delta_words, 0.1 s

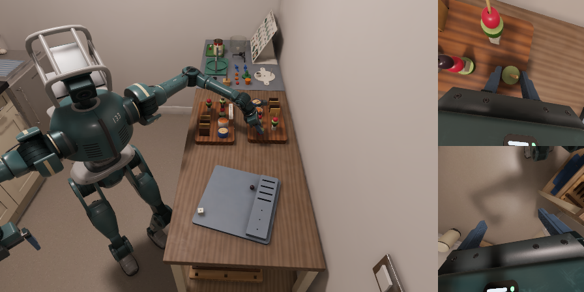R -580 778 332, 0 100 0, 72 0 70, 110. L 225 943 1100, 50 86 -2, -4 0 -100, 40. Base. Camera 1011, 0 70 72, 100 0 0

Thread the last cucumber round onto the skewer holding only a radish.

R right 0 L right 0 open 9 B500500500
